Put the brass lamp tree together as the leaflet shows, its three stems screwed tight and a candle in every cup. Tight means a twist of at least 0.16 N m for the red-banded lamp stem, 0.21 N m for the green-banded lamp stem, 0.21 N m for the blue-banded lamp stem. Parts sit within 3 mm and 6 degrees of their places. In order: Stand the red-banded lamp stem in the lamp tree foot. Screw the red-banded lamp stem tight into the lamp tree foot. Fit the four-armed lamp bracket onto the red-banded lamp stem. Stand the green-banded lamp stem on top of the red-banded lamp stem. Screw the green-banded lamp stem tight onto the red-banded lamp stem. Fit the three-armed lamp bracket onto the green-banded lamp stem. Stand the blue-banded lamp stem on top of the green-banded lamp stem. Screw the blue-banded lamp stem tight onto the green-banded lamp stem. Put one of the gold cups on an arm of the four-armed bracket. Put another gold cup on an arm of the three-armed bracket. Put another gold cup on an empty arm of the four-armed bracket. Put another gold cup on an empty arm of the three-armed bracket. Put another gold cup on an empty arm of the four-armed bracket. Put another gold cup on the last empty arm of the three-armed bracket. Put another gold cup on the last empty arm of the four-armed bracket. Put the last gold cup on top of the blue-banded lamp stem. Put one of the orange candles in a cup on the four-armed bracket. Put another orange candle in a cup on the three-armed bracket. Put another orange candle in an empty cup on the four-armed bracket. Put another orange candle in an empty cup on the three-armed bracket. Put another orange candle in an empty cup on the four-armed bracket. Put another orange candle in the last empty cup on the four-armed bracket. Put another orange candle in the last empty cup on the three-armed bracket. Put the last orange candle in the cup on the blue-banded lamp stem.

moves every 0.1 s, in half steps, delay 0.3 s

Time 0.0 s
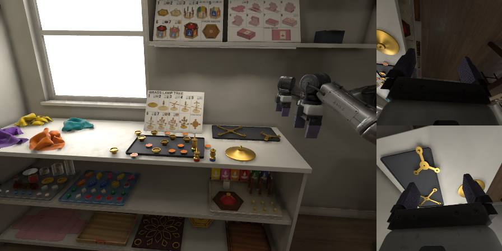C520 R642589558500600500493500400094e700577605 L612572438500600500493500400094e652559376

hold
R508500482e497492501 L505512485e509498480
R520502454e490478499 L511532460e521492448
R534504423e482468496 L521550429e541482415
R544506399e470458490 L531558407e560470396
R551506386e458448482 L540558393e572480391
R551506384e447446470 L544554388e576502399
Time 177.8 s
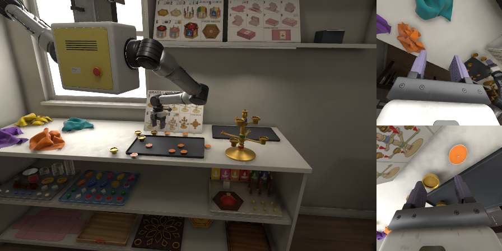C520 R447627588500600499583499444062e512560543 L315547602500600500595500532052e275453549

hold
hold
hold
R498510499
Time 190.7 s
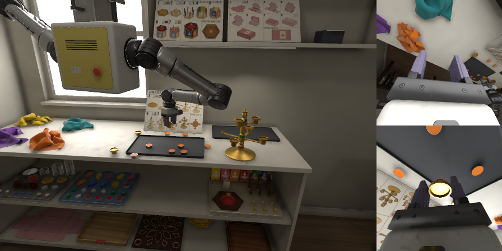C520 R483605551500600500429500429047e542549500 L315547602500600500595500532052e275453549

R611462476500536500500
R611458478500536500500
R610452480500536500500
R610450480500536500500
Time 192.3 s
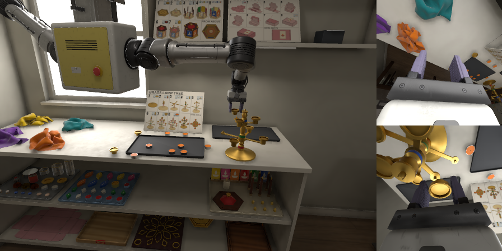C520 R568581533500600500400500507047e550502460 L315547602500600500595500532052e275453549

R500500500
R500504500
R500508500
R500512500
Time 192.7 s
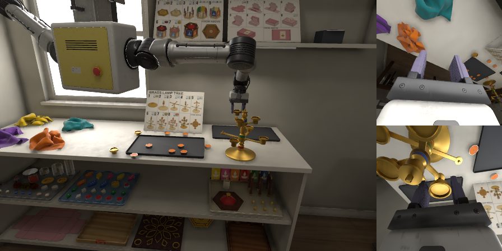C520 R569581532500600500400500507047e550502460 L315547602500600500595500532052e275453549

R500512500
R499512502
R499512502
R500512500
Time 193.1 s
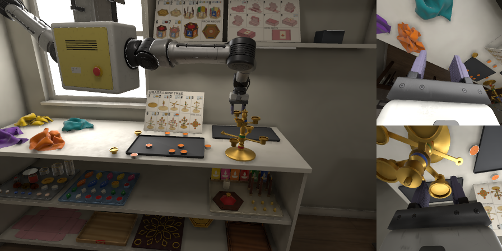C520 R569583532500600500400500507047e550503460 L315547602500600500595500532052e275452549

R500510500
R500508500
hold
hold
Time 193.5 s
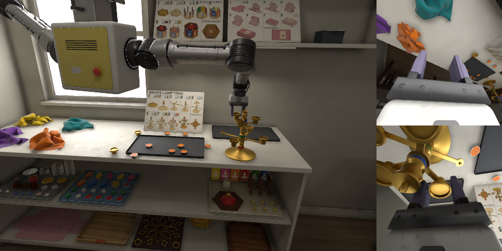C520 R569586532500600500400500507047e550504461 L315547602500600500595500532052e275452549

R500500500
hold
hold
hold
R500500500500500500515
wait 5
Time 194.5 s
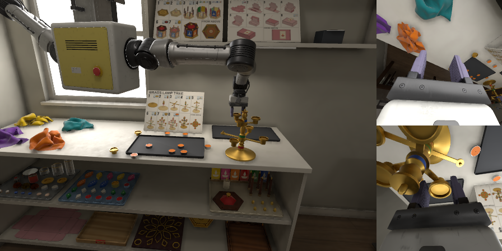C520 R569586533500600500400500507049e550504461 L315547602500600500595500532052e275453549

R497492501
R493474502
R479460508500498500500
R445460520502494501500
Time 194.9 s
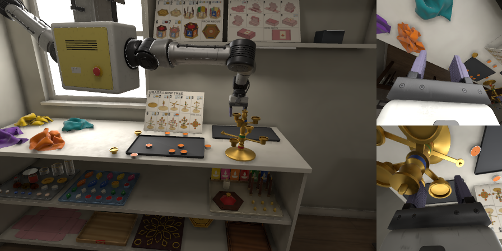C520 R569586533500600500400500507062e550504461 L315547602500600500595500532052e275453549

R410474529504492501500
R389490537504492501500
R382506539504492499500
R379518540506490500500
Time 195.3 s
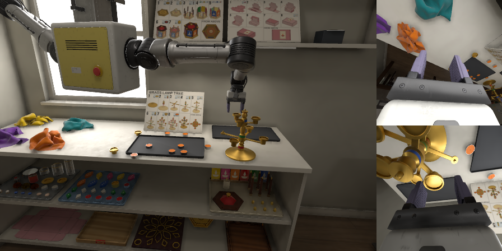C520 R561578535500600501400500504062e550502460 L315547602500600500595500532052e275452549

R382528539506488502500
R384538537506488502500
R386544538506488502500
R388548539506488502500
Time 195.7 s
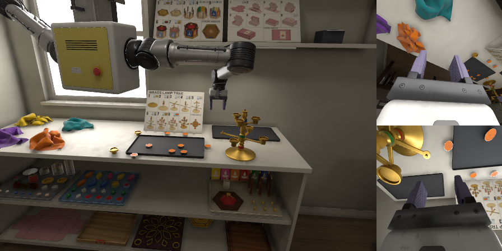C520 R536580544500600505400500497062e551511467 L315547602500600500595500532052e275452549

R388546539506486500500e489586570
R386542538506486500500e482586574
R384538539508486503500e472588577
R384538539508488503500
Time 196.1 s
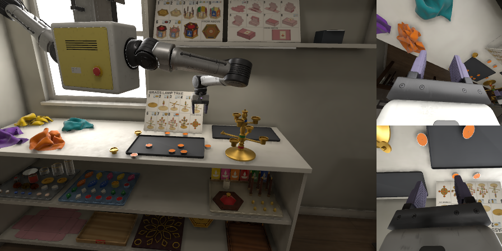C520 R512590552499600509401500489062e551528480 L315547602500600500595500532052e275452549

R384536539506488502500
R384536537506486502500
R386540538508486503500
R386542538508488503500
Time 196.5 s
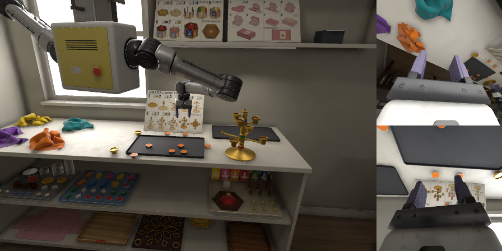C520 R487598560497599514402500479062e543548497 L315547602500600500595500532052e275452549

R385544535506488502500
R387546536506488502500e420560568
R387548536506488502500e418552563
R389550535506488502500e414548556
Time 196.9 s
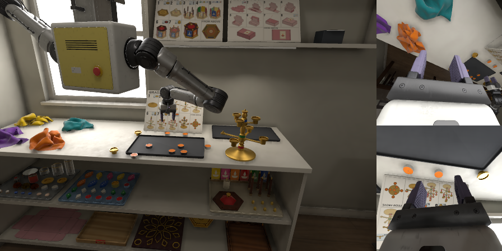C520 R459608570494598518405500468062e528564512 L315547602500600500595500532052e275452549

R390554533506490502500e410544548
R392556534506492502500
R401552532505492504500
R420544526503494503500
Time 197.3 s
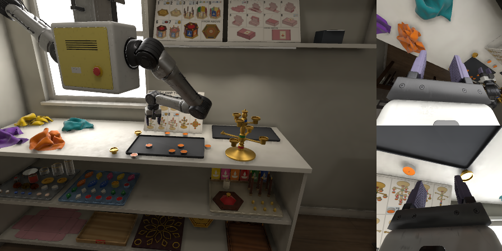C520 R439617576491597521408500461062e510575525 L315547602500600500595500532052e275452549

R446532516502496501500
R475516506
R493504502
hold
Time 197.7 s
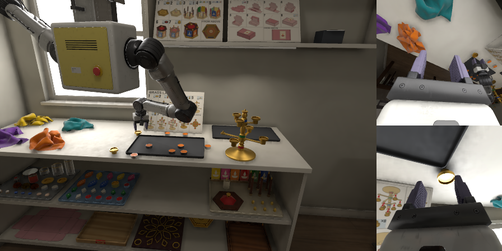C520 R419628583489597523410500457062e494580531 L315547602500600500595500532052e275452549

hold
hold
R502510501
R502522501
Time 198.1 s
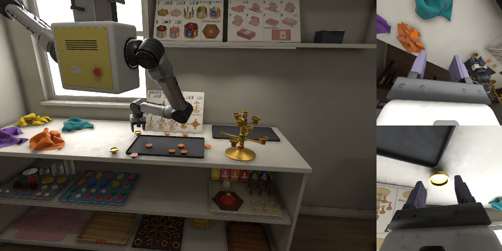C520 R417629583489597523410500456062e493581531 L315547602500600500595500532052e275452549

R500528500
R500526500
R500520500
R499514497
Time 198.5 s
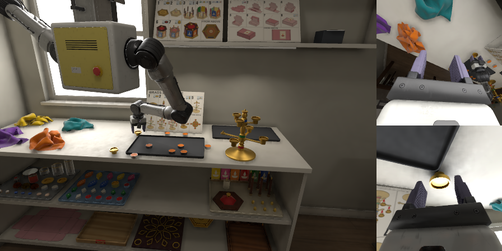C520 R417633583489597523410500456062e492582530 L315547602500600500595500532052e275452549

hold
R500502500
hold
hold
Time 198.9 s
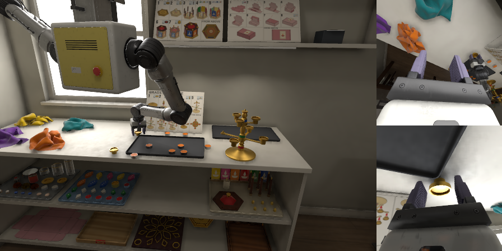C520 R417636583489597523410500456062e491582529 L315547602500600500595500532052e275452549

R500500500500500500480
hold
hold
hold
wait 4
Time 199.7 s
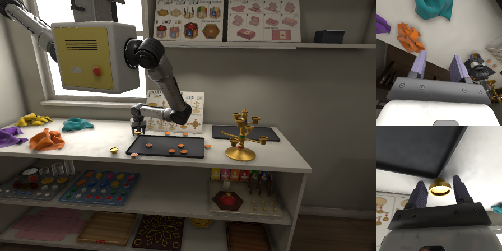C520 R417636583489597523410500456048e491582529 L315547602500600500595500532052e275452549

R500496500
R502482501
R506462500
R526448498e535482508
R551444492
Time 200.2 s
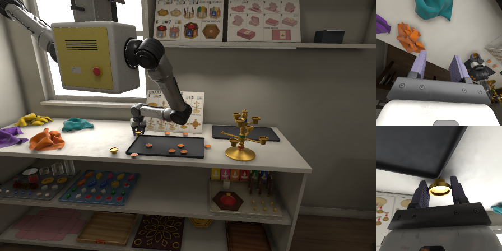C520 R417635583489597523410500456047e492582530 L315547602500600500595500532052e275452549

R583450485500504500500
R602460477500510500500
R611470470500520500500
R615478465500526500500
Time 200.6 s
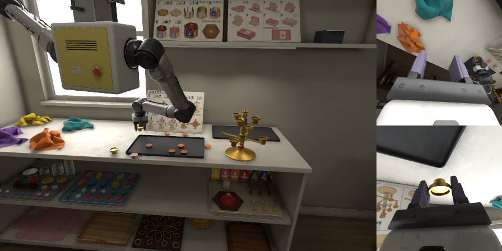C520 R428623581489597524410500457047e503578528 L315547602500600500595500532052e275453549

R613484458498530499500e582464426
R614486456498534499500e576458424
R612486455500536500500e570456418
R613488451500538500500e566452416
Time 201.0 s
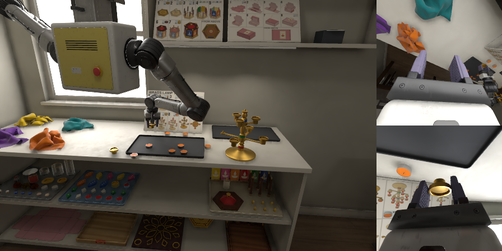C520 R452618574493597525403500474047e521571514 L315547602500600500595500532052e275453549

R613486451500540500500
R613482453500540500500
R612478455500540500500
R612474455500542500500
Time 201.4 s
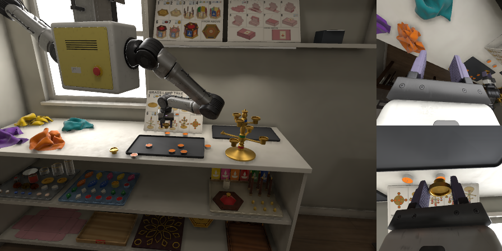C520 R473615565499597526400500498047e535561496 L315547602500600500595500532052e275453549

R611470457500542500500
R611468459498542499500
R613468459498540499500
R613468459501538498500
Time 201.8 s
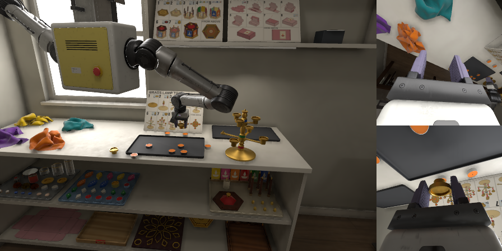C520 R497610555507597525404499528047e545545480 L315547602500600500595500532052e275453549

R614472460501536498500
R616480463500534500500
R614492462500532500500
R609502463500528500500
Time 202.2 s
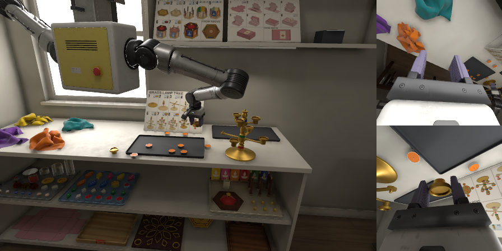C520 R520603546514597522416500555047e550525469 L315547602500600500595500532052e275453549

R591512467500522500500
R567516476501516498500
R536510487
hold
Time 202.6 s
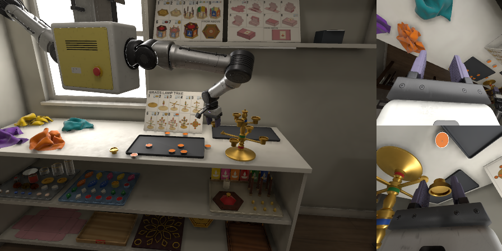C520 R544602538518597518431500572047e551511463 L315547602500600500595500532052e275453549

hold
hold
hold
R500506500
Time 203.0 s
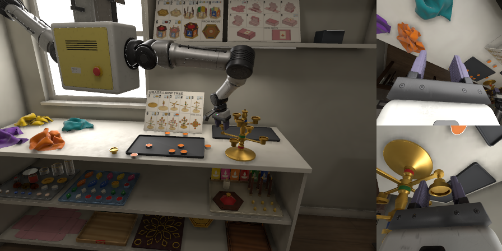C520 R551604536520596517434500575047e551510463 L315547602500600500595500532052e275453549

R501512498
R501514498
R500512500
R500512500
R500512500
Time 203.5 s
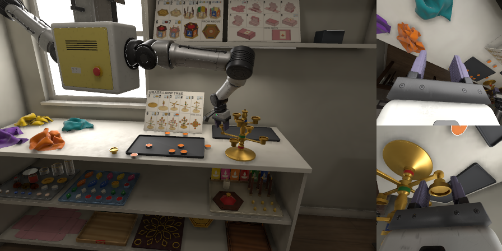C520 R551606536520596517434500575047e551512463 L315547602500600500595500532052e275453549

R500512500
R500510500
R500506500
hold
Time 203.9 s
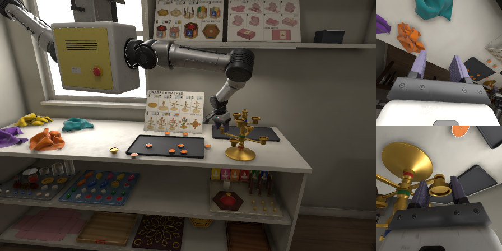C520 R551608536520596517434500575047e551514464 L315547602500600500595500532052e275453549

hold
R500500500
hold
hold
hold
R500500500500500500515
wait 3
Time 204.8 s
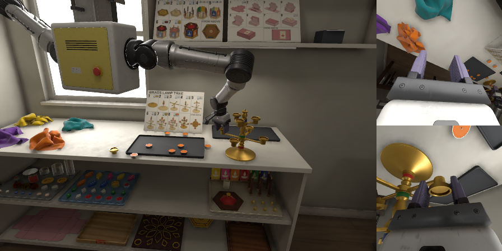C520 R551609536520596517434500575047e551514464 L315547602500600500595500532052e275453549

hold
hold
R497492501500498500500
R491472501499492502500
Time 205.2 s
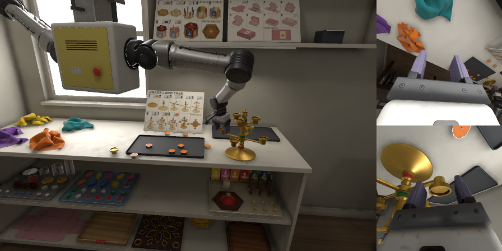C520 R551609536520596517434500575062e551514464 L315547602500600500595500532052e275453549

R473458506499482502500
R437462513500466500500
R401476518500450500500
R379492521500438500500
R374500523500430500500
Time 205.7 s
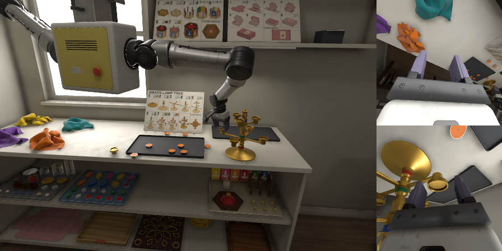C520 R544602537517597520424500565062e551510463 L315547602500600500595500532052e275453549

R376508524500426500500
R381512522500426500500
R388514520499426502500
R392516519499424502500
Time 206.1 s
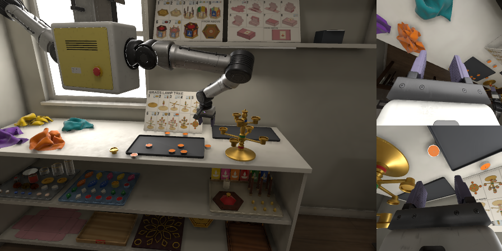C520 R522601541507597525404500528062e550520466 L315547602500600500595500532052e275453549

R395518518500424500500
R396516514502426501500
R400516509499426502500
R401516505500426500500e477560558
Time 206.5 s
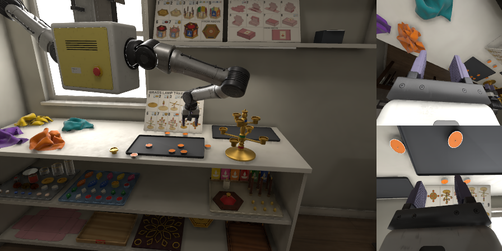C520 R495605546491597524406500466062e547536473 L315547602500600500595500532052e275453549

R400514503500426500500
R399512498500424500500
R402508491500424500500
R403506487500426500500
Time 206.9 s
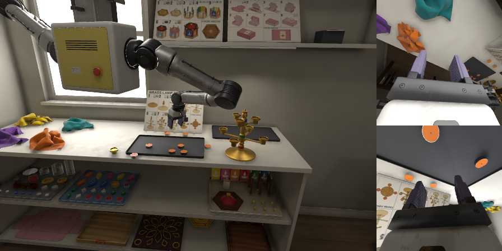C520 R474608547480597516438500422062e542550485 L315547602500600500595500532052e275452549

R403506480499426502500
R403506476499426502500
R402508472500426500500
R401512469500424500500
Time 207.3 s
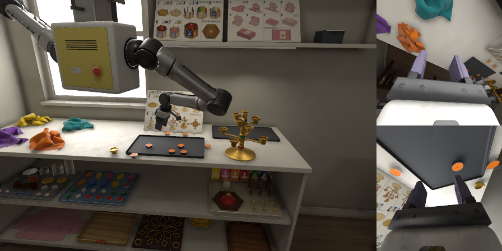C520 R455610545475597505482500402062e534562500 L315547602500600500595500532052e275452549

R400518465500424500500
R400524458500426500500
R398532453500426500500
R397540449500428500500
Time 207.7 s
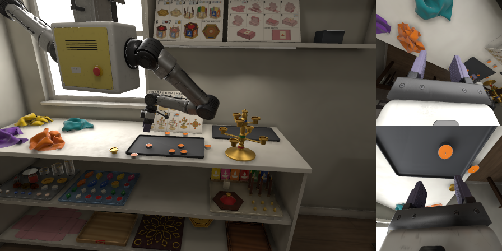C520 R431613538477597489543500410062e519571516 L315547602500600500595500532052e275452549

R398548447500430500500
R408550448499438502500
R426546456499452502500
R449534468500470500500
